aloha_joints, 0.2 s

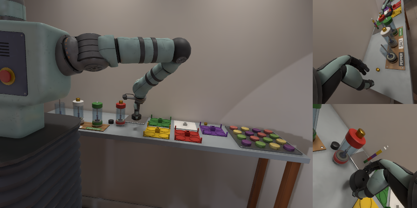R joints 72 90 -102 124 39 -38 87, 410 -322 933, 0 0 -100, 98 20 0, 50, tips 13 7 105, 20 70 105, 5 69 105. L joints 104 100 -117 135 86 -32 28, 370 262 1046, 0 -1 -100, -77 64 0, 23, tips 13 -21 105, 20 -57 105, 5 -57 105. Torso joints 320. Base. Camera -521 -509 1244, 97 9 -24, 11 -99 8
[1.815, 1.745, -2.046, 2.357, 1.496, -0.561, 0.490, 0.29, 0.013, -0.021, 0.105, 0.020, -0.057, 0.105, 0.005, -0.057, 0.105, 1.248, 1.565, -1.783, 2.168, 0.678, -0.669, 1.514, 0.62, 0.013, 0.007, 0.105, 0.020, 0.070, 0.105, 0.005, 0.069, 0.105, 0.320, 0.000, 0.000, 0.000]

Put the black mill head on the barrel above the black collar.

[1.818, 1.746, -2.046, 2.357, 1.499, -0.562, 0.488, 0.29, 0.013, -0.021, 0.105, 0.020, -0.057, 0.105, 0.005, -0.058, 0.105, 1.433, 1.632, -1.823, 2.264, 0.904, -0.729, 1.389, 0.44, 0.013, 0.015, 0.105, 0.020, 0.067, 0.105, 0.005, 0.064, 0.104, 0.320, 0.000, 0.000, 0.000]
